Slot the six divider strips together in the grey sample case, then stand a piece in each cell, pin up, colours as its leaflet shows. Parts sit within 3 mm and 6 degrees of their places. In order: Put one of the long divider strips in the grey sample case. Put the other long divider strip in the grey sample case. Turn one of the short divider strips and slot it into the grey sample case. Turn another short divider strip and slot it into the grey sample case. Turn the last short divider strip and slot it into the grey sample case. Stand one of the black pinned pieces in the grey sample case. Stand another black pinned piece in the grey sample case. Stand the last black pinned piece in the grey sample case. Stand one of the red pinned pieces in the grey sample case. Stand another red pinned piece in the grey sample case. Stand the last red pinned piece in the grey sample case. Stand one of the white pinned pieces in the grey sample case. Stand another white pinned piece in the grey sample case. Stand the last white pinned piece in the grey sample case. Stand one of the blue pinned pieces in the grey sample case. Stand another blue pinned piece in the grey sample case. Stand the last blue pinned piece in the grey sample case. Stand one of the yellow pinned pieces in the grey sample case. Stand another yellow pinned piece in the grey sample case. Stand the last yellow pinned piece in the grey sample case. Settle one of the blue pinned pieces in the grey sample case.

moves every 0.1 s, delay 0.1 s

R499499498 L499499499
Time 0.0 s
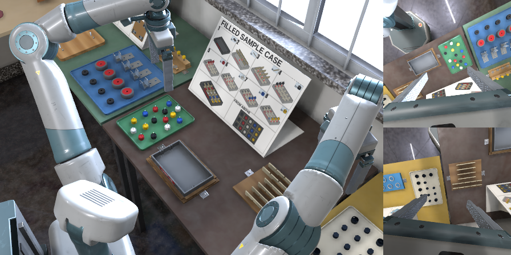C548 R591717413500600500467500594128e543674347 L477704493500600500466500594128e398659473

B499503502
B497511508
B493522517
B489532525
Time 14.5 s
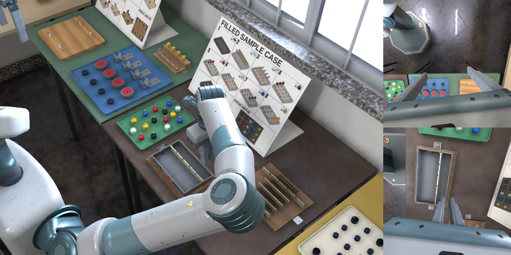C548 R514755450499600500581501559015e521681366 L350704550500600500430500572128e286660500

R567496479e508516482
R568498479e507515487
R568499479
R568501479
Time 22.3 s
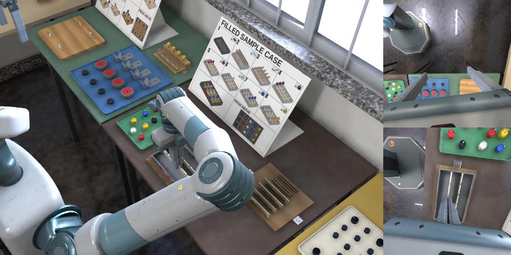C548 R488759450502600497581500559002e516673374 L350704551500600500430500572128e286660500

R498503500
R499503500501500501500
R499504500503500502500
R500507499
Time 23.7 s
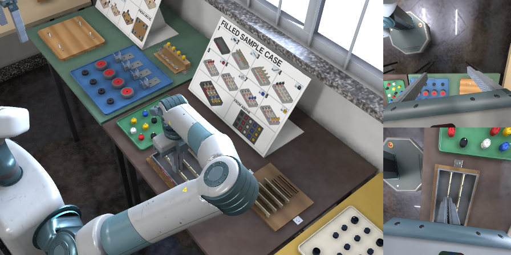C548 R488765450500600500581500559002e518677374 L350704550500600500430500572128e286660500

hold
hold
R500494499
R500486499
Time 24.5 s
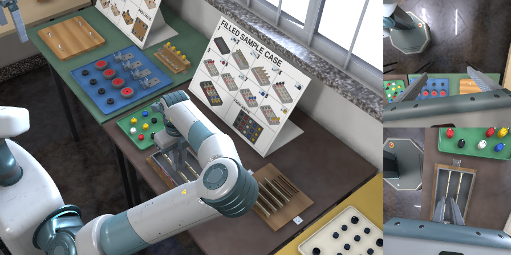C548 R490760450500600500581500559015e518676371 L350704551500600500430500572128e286660500

R565487481e510517467
R568491481e510519471
R570494481e509519475
R569496481e509519479
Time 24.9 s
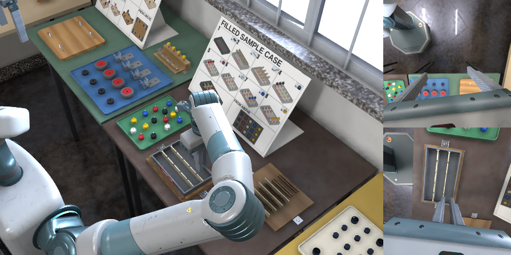C548 R510755444499600500581500559015e521681360 L350704550500600500430500572128e286660500

R570498480500500499500e508517483
R570500480e507516488
R570502481e507516492
R570503481e507515497
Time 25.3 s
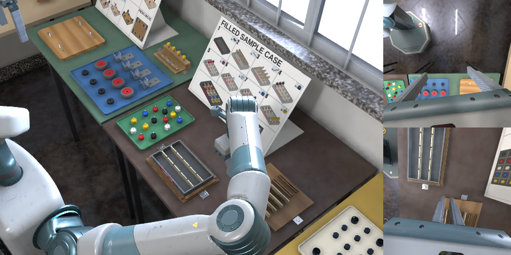C548 R533754438499600500581501559015e523687353 L350703550500600500430500572128e286659500

R567506482e507515501
R562509483e507514504
R548511487e506512505
R528510492
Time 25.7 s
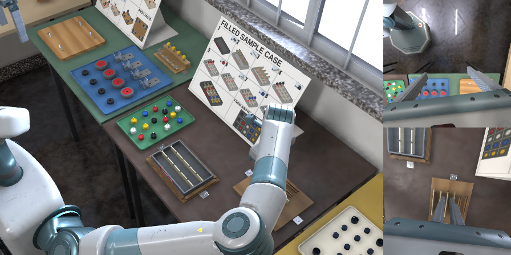C548 R558756431499600500581501559015e526693353 L350704550500600500430500572128e286660500

R512508497
R503505499
R500503500
hold
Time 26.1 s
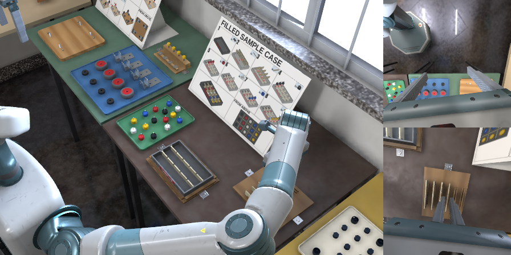C548 R563759430499600500581500559015e527695353 L350703550500600500430500572128e286659500

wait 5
R499499500
hold
hold
R499506500500499500500
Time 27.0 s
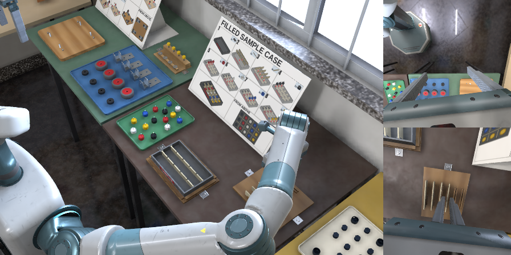C548 R563760430500600500581500559015e527695353 L350703550500600500430500572128e286659500

R499513500
R499516500
R500514500
R500508500
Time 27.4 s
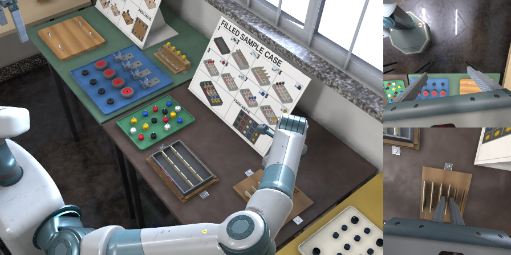C548 R563764430500600500580500559015e527696353 L350703550500600500430500572128e286659500

hold
hold
hold
R499499499500500500485
hold
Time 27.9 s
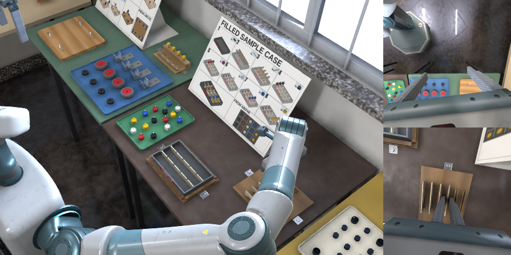C548 R563765430500600500580500559015e528697353 L350703550500600500430500572128e286659500

hold
hold
R499497499
R499488499
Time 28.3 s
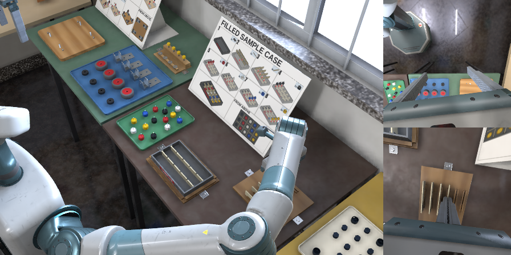C548 R563765430500600500580500559002e528697353 L350703550500600500430500572128e286659500

R497478500500498500500
R484473506500491500500
R469474512500482499500e494485504
R453479519500473500500e494485507
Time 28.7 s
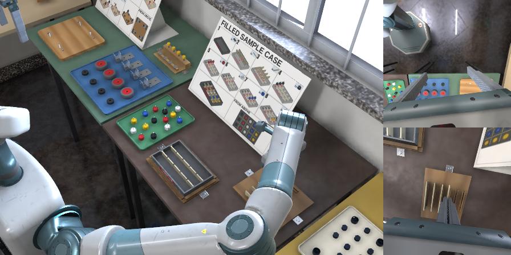C548 R561759431500600500577500563002e527695353 L350703550500600500430500572128e286659500

R444484523500468500500e495486509
R438488525500465501500e496488513
R436492526500465501500
R436494526500465501500
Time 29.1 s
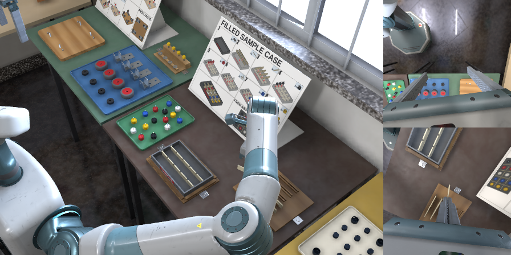C548 R542754439501600500549500587002e525690355 L350703550500600500430500572128e286659500

R435496526500465501500
R435497526500465501500e497490526
R435498526500465501500e496490529
R435499526500465501500e495489533
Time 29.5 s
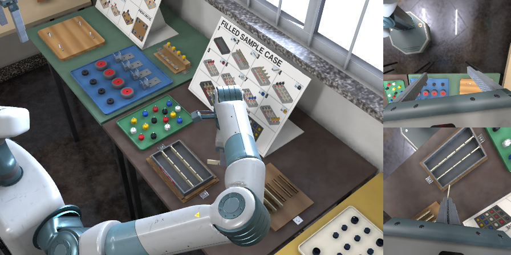C548 R521753448501600500511500599002e524687362 L350703550500600500430500572128e286659500

R435501525500464501500e494492536
R436502525500464501500e493492540
R437504525500465501500e493494541
R441506524500467501500e493496542
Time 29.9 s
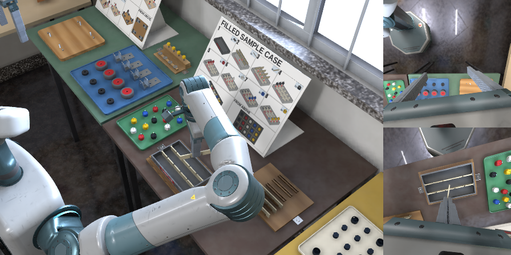C548 R500753457501600500469501595002e522683374 L350704550500600500430500572128e286660500

R448510520501471501500e493500539
R464511514501480501500
R482511506
R494507501
